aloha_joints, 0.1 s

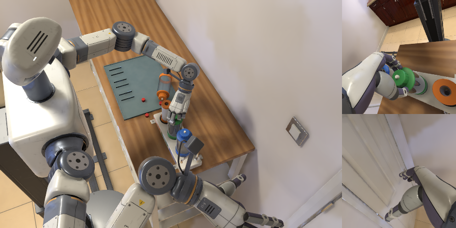R joints 57 108 -21 129 57 -81 130, 435 -503 666, 88 0 -48, 6 -99 12, 96, tips 15 -12 123, 21 106 124, 4 106 125, -13 107 122, -28 104 102. L joints 74 26 -93 74 116 -79 -96, 500 77 183, 0 1 -100, 74 67 1, 48, tips 15 -15 125, 24 -78 125, 7 -79 125, -10 -40 66, -21 -39 60. Torso joints 899. Base. Camera 183 -637 1269, 23 54 -81, 93 -37 1
[1.299, 0.458, -1.619, 1.299, 2.029, -1.381, -1.675, 0.50, 0.015, -0.015, 0.125, 0.024, -0.078, 0.125, 0.007, -0.079, 0.125, -0.010, -0.040, 0.066, -0.021, -0.039, 0.060, 0.996, 1.892, -0.360, 2.254, 0.997, -1.416, 2.277, 1.00, 0.015, -0.012, 0.123, 0.021, 0.106, 0.124, 0.004, 0.106, 0.125, -0.013, 0.107, 0.122, -0.028, 0.104, 0.102, 0.899, 0.000, 0.000, 0.000]

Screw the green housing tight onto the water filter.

[1.288, 0.620, -1.631, 1.515, 1.962, -1.031, -1.215, 0.51, 0.015, -0.015, 0.125, 0.024, -0.078, 0.126, 0.007, -0.079, 0.125, -0.010, -0.041, 0.065, -0.021, -0.039, 0.060, 0.995, 1.891, -0.358, 2.254, 0.996, -1.418, 2.277, 1.00, 0.015, -0.012, 0.123, 0.021, 0.106, 0.124, 0.004, 0.106, 0.125, -0.013, 0.107, 0.122, -0.028, 0.104, 0.102, 0.898, 0.000, 0.000, 0.000]
